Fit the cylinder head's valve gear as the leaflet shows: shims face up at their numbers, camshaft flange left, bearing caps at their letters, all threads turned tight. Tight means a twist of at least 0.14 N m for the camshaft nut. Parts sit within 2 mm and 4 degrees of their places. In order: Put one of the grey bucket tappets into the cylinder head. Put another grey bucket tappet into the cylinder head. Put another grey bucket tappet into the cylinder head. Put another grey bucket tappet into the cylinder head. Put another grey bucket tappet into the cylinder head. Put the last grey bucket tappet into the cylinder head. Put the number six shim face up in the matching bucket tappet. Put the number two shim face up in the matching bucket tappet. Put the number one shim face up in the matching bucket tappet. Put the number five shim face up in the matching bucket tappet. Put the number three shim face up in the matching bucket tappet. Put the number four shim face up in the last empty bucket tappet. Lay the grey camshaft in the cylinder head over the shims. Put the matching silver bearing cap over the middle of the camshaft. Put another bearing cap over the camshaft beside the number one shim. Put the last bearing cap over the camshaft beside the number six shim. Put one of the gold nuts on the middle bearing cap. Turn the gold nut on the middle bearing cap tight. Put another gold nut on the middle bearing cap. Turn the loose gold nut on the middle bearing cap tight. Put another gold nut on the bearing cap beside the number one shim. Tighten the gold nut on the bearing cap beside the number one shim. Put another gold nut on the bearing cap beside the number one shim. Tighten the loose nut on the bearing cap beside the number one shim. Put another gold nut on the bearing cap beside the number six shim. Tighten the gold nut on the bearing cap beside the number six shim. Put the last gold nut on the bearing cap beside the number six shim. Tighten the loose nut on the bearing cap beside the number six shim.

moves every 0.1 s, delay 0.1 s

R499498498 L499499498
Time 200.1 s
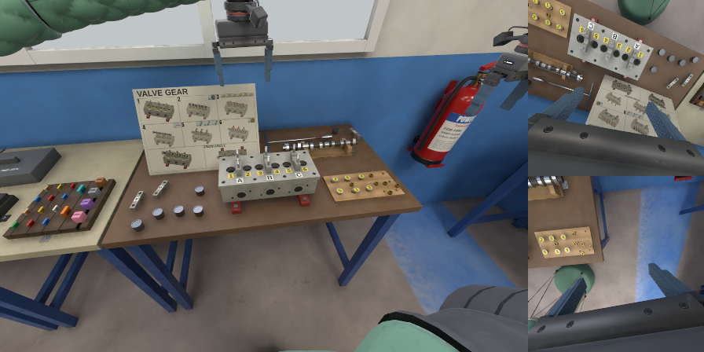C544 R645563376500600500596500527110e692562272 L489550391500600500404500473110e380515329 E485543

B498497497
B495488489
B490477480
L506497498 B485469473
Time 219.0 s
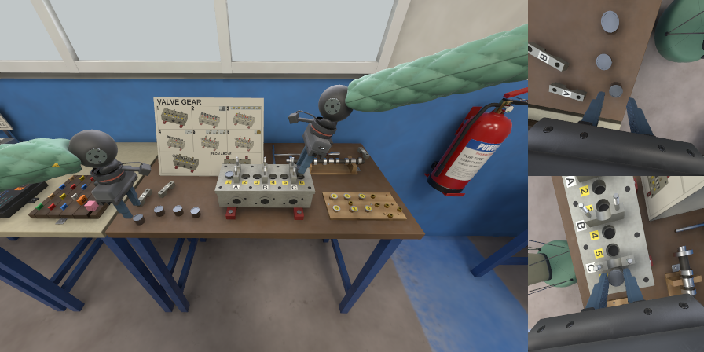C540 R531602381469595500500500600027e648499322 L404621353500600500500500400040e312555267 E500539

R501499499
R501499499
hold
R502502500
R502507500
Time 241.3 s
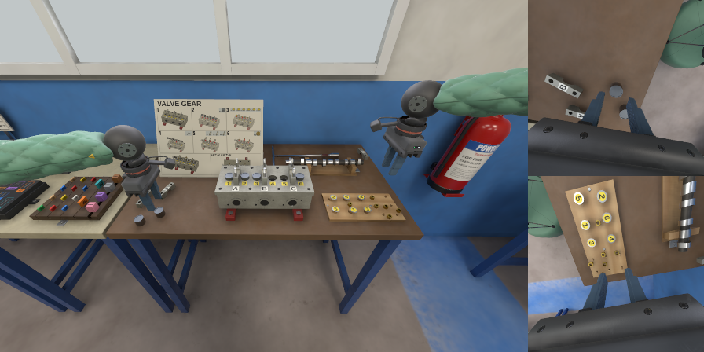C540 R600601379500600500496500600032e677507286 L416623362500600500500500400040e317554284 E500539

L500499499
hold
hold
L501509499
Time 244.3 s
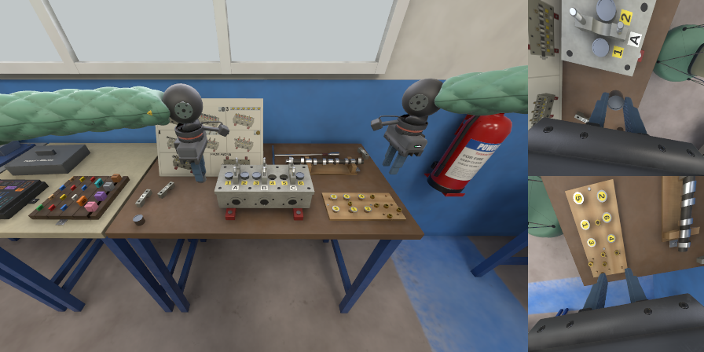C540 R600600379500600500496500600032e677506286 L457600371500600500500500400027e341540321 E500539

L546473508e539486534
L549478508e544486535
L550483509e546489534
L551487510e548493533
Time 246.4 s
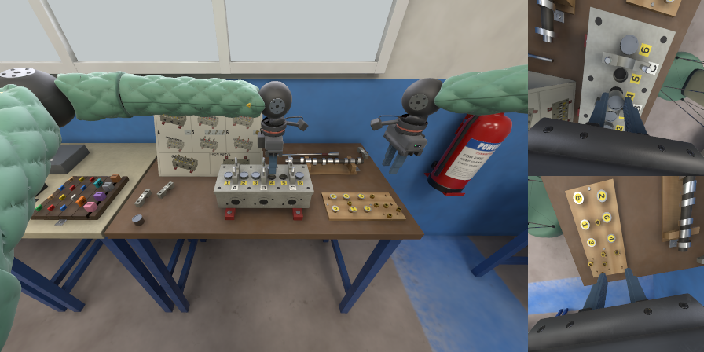C540 R599600378500600500496500600032e676506285 L508603381500600500500500400027e385538353 E500539

hold
L498499499
hold
hold
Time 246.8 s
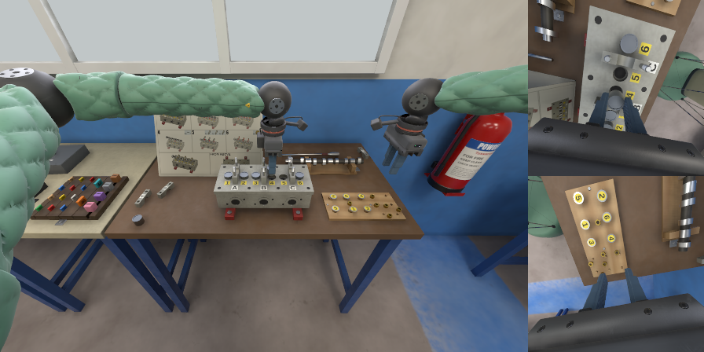C540 R599600379500600500496500600032e676506285 L508603381500600500500500400027e385538353 E500539

L500504499
L501509499e504505503
L500511499
L500509499
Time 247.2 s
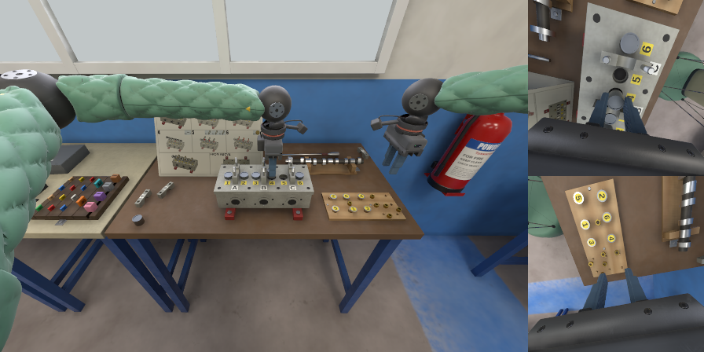C540 R599600379500600500496500600032e676506285 L508606381500600500500500400027e385539353 E500539

L499509498
L499508499
L499504499
hold
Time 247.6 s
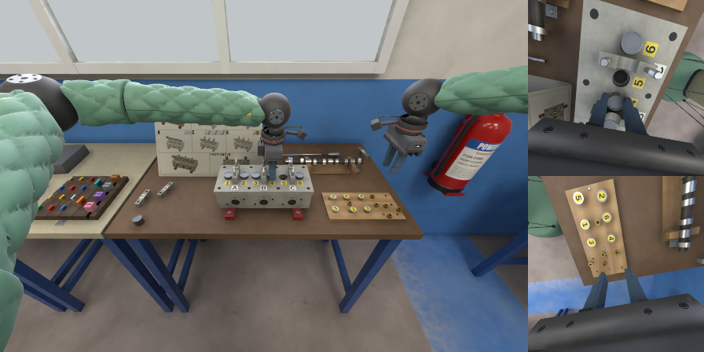C540 R599600378500600500496500600032e676506285 L508610381500600500500500400027e385541354 E500539

L499499499
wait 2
L499499499501500500510
L499499499501500500509
hold
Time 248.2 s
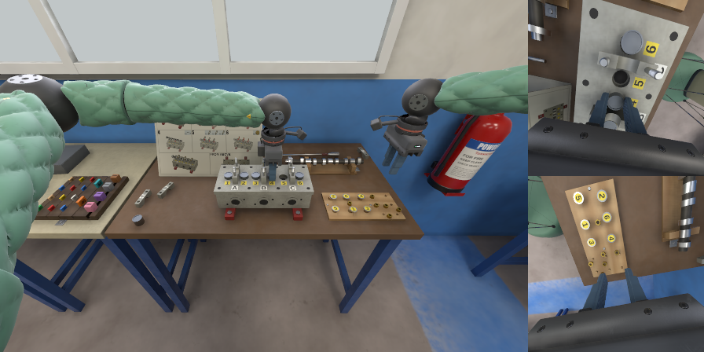C540 R599601379500600500496500600032e676506286 L508610381500600500500500400035e385541354 E500539

hold
L499492499
L499481499
L496467498
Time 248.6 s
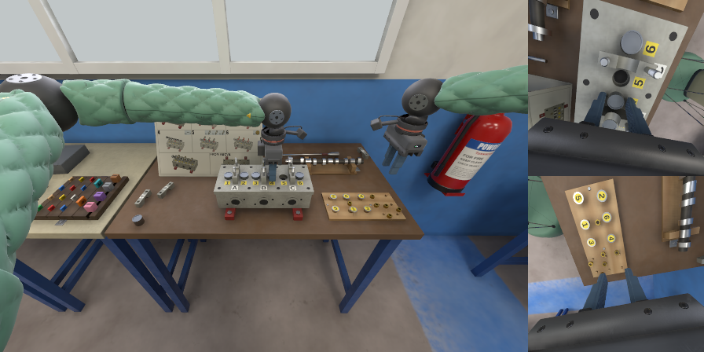C540 R599601378500600500496500600032e676506285 L508608381500600500500500400036e385541354 E500539

L490456496
L477456493500500500504
L461468489e468488481
L450486487e458497476
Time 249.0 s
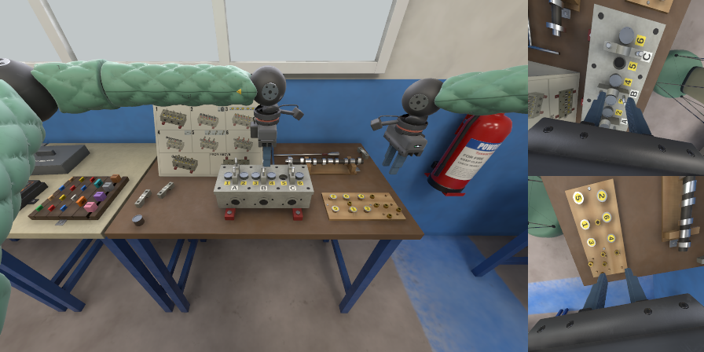C540 R599601378500600500496500600032e676506285 L502592379500600501500501400036e380533350 E500539

L445498486e454505473
L443505485e453512471
L444509485e455513469
L444512485e455514466
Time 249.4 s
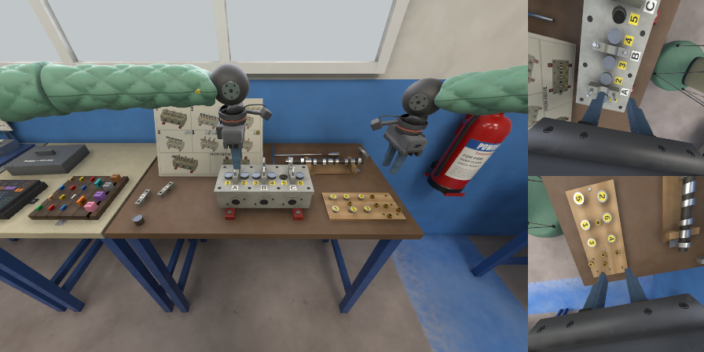C540 R599600379500600500496500600032e677506286 L480592373500600501500501400040e361533338 E500539

L445514485e457514464
L446516485
L445517486
L445518486
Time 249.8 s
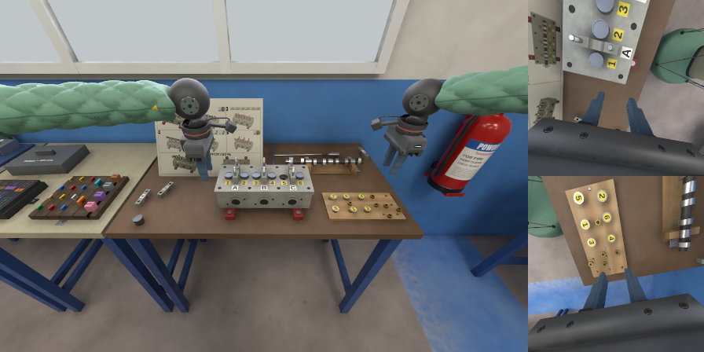C540 R600600379500600500496500600032e677506286 L457599367500600501500501400040e342539322 E500539

L446518486e466515457
L446518485e467514454
L445518485e468515451
L447518486e473515453
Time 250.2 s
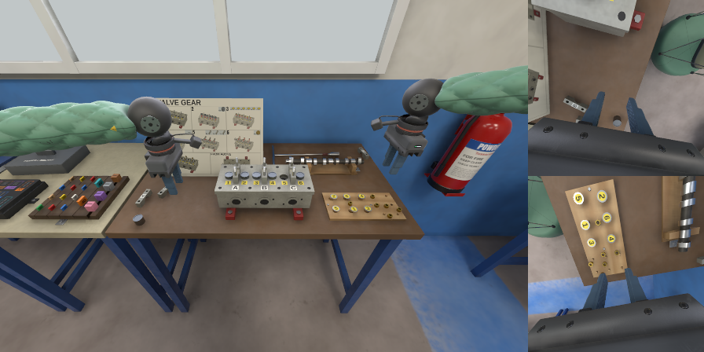C540 R600600379500600500496500600032e677507286 L435607362500600501500501400040e326545302 E500539

L446518486e475515451
L448517486e479514453
L449517486e481512452
L459517489e488509465
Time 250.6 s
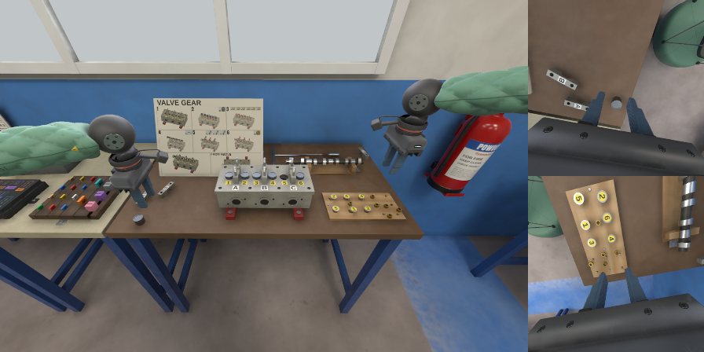C540 R600601379500600500496500600032e677507286 L413615356500600500500500400040e315552280 E500539

L474517493
L489513497
hold
L500501500
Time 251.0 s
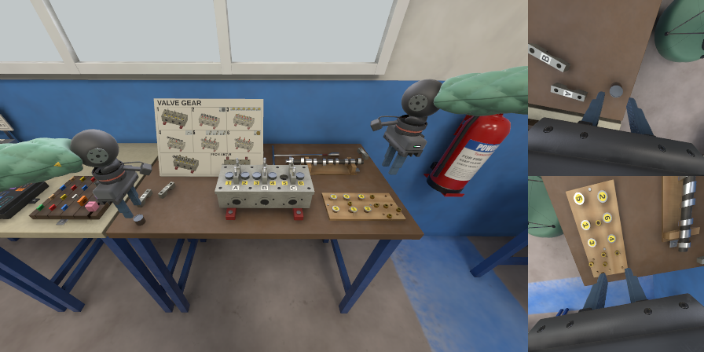C540 R600600379500600500496500600032e677506287 L403622354500600500500500400040e312555268 E500539

L501498499500500500500
hold
hold
hold
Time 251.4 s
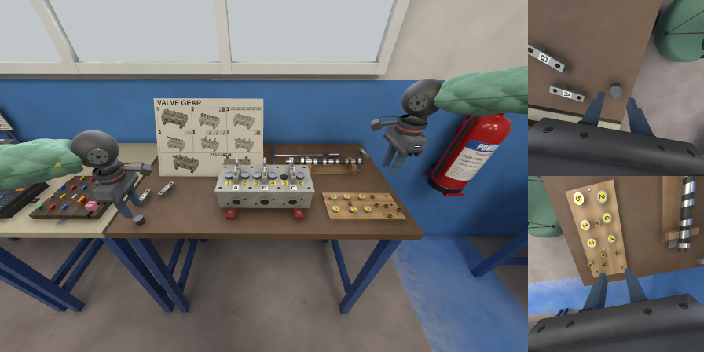C540 R600600379500600500496500600032e677506287 L403622354500600500500500400040e311555268 E500539

L500499500
hold
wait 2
L502498499
hold
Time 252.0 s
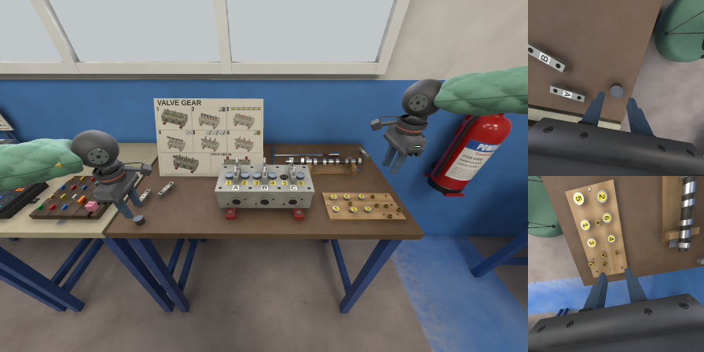C540 R600600379500600500496500600032e677506287 L403622354500600500500500400040e311555268 E500539

hold
hold
L501509499
L501518499
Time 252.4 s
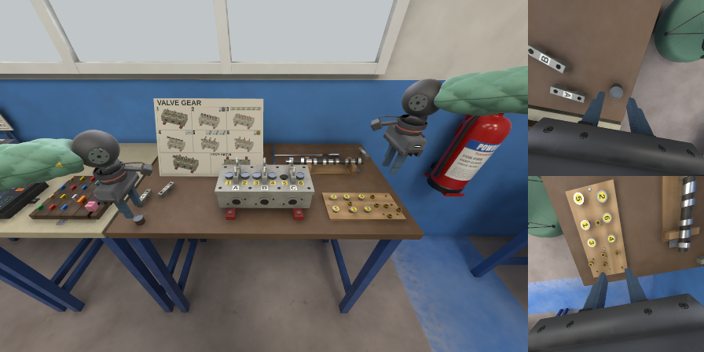C540 R600600379500600500496500600032e677506287 L404622354500600500500500400040e312555268 E500539

L501523498
L500520498
L500512499
L500505499
